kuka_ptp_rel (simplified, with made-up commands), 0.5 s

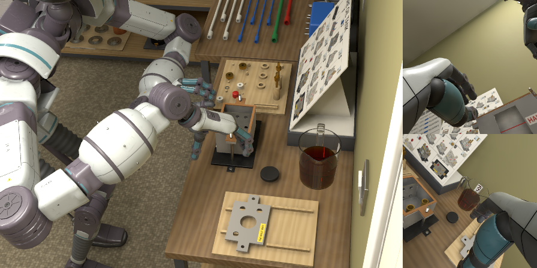R joints 107 70 -63 123 -106 73 -147, 665 -277 1039, 0 0 -100, 94 34 0, 118, tips 21 -12 152, 30 127 154, 6 127 154. L joints 77 35 -95 132 -78 -97 87, 577 1 977, 99 -1 -10, -10 -5 -99, 14, tips 21 -40 154, 34 -75 155, 9 -75 154. Torso joints 380. Base. Camera 934 -1411 2238, -19 69 -70, 98 20 -7

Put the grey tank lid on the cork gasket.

R: PTP_REL {A1 -0.13, A2 0.03, A3 -0.07, A4 -0.03, A5 -0.06, A6 -0.13, A7 -0.03}
L: PTP_REL {A1 4.01, A2 4.19, A3 2.99, A4 6.05, A5 5.79, A6 1.23, A7 -2.09}
SET_torso({t1 1.0})
